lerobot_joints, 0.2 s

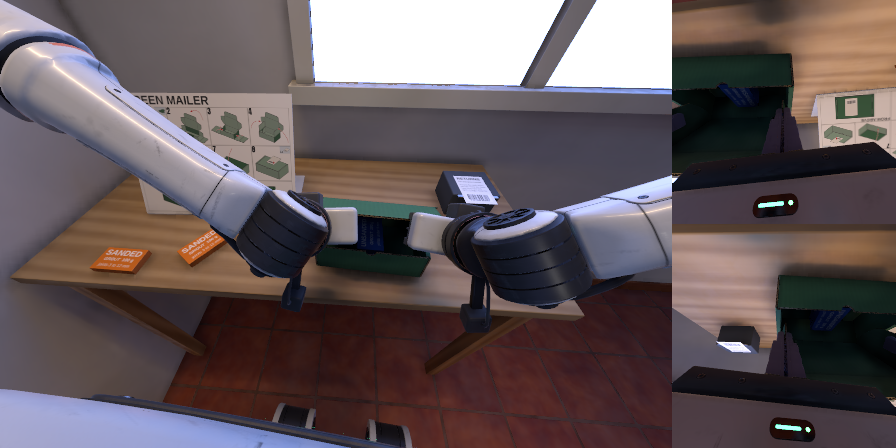R joints 129 28 -128 139 -128 69 126, 461 -122 916, 72 1 -69, 5 100 7, 2. L joints 119 21 -116 134 -124 80 127, 456 78 916, 72 1 -69, -9 99 -8, 2. Torso joints 276. Base. Head 8 47. Camera 149 11 1244, 67 10 -73, 14 -99 0
{"right_j1.pos": 128.9, "right_j2.pos": 27.7, "right_j3.pos": -128.5, "right_j4.pos": 138.8, "right_j5.pos": -128.4, "right_j6.pos": 68.9, "right_j7.pos": 125.9, "right_grip.pos": 1, "left_j1.pos": 119.1, "left_j2.pos": 21.2, "left_j3.pos": -116.4, "left_j4.pos": 133.9, "left_j5.pos": -124.3, "left_j6.pos": 80.0, "left_j7.pos": 126.6, "left_grip.pos": 1, "t1.pos": 275.6, "forward.pos": 0.0, "left.pos": 0.0, "turn_left.pos": 0.0, "pan.pos": 8.1, "tilt.pos": 47.0}

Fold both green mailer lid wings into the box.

{"right_j1.pos": 129.0, "right_j2.pos": 27.8, "right_j3.pos": -128.4, "right_j4.pos": 138.4, "right_j5.pos": -127.5, "right_j6.pos": 68.3, "right_j7.pos": 125.2, "right_grip.pos": 0, "left_j1.pos": 119.2, "left_j2.pos": 21.3, "left_j3.pos": -116.2, "left_j4.pos": 133.7, "left_j5.pos": -123.8, "left_j6.pos": 79.8, "left_j7.pos": 126.1, "left_grip.pos": 0, "t1.pos": 275.7, "forward.pos": 0.2, "left.pos": 0.0, "turn_left.pos": 0.0, "pan.pos": 8.1, "tilt.pos": 47.0}
